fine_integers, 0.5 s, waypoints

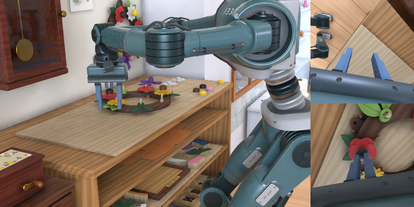R 574 -300 89, 0 0 -100, -94 -33 0, 10. L 477 181 145, 0 0 -100, 100 2 0, 46. Base. Camera 235 1350 492, 9 -96 -28, -100 -8 -4
57415,-29953,8873,25552,-18180,2,991,47674,18096,14543,21982,22405,-30,4563,0,0,0

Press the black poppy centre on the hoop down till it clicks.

57425,-29962,7839,25553,-18183,-8,997,47674,18097,14542,21982,22406,-30,4563,-8,-8,-1
